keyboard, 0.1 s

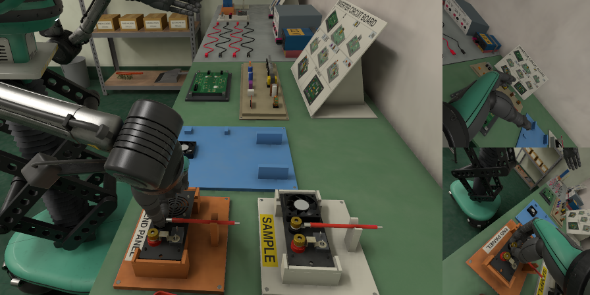R -106 342 329, 0 100 1, -19 -1 98, 4, tips 12 37 123, 24 56 125, 5 56 125, -10 43 56, -22 42 51. L -114 131 941, 64 21 -74, -73 -13 -67, 96, tips 15 12 123, 21 -106 124, 4 -106 125, -13 -107 122, -28 -104 102. Camera 399, -1 56 83, 100 3 0

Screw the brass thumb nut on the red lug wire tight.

R> e4 x4
